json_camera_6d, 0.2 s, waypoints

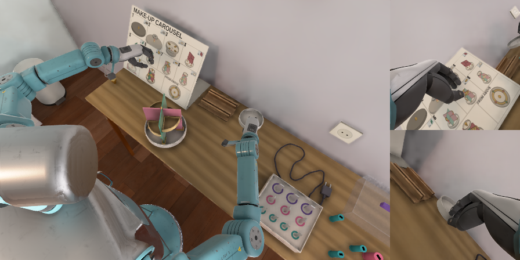R 236 -8 971, 15 12 98, 36 -93 5, 0, tips 15 39 124, 24 53 125, 6 54 125. L -201 -286 938, 41 20 89, -76 62 22, 15, tips 15 -32 125, 24 -62 125, 7 -61 125. Base. Camera 923, 1 -47 -88
{"right": {"position": [0.236, -0.008, 0.971], "rotation": [-0.921, -0.344, 0.182, 0.359, -0.932, 0.054], "gripper": 0.000, "thumb": [0.015, 0.039, 0.124], "index": [0.024, 0.053, 0.125], "middle": [0.006, 0.054, 0.125]}, "left": {"position": [-0.201, -0.286, 0.938], "rotation": [0.508, 0.761, -0.404, -0.755, 0.619, 0.216], "gripper": 0.015, "thumb": [0.015, -0.032, 0.125], "index": [0.024, -0.062, 0.125], "middle": [0.007, -0.061, 0.125]}, "base": [0.000, 0.000, 0.000]}

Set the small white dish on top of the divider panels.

{"right": {"position": [0.207, -0.018, 0.931], "rotation": [-0.952, -0.272, 0.143, 0.284, -0.957, 0.067], "gripper": 0.000, "thumb": [0.016, 0.049, 0.121], "index": [0.023, 0.050, 0.124], "middle": [0.006, 0.049, 0.122]}, "left": {"position": [-0.201, -0.282, 0.902], "rotation": [0.383, 0.817, -0.431, -0.822, 0.514, 0.244], "gripper": 0.015, "thumb": [0.015, -0.032, 0.125], "index": [0.024, -0.062, 0.125], "middle": [0.007, -0.061, 0.125]}, "base": [0.000, 0.000, 0.000]}
